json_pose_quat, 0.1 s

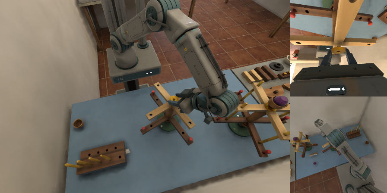R 493 172 283, -61 -35 -71, 50 -87 0, 45. Base. Camera 767 -11 799, -53 9 -84, 24 97 -5
{"arm": {"position": [0.493, 0.172, 0.283], "rotation": [0.097, 0.892, 0.239, -0.370], "gripper": 0.045}, "base": [0.000, 0.000, 0.000]}

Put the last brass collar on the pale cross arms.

{"arm": {"position": [0.490, 0.169, 0.274], "rotation": [0.097, 0.892, 0.239, -0.371], "gripper": 0.035}}
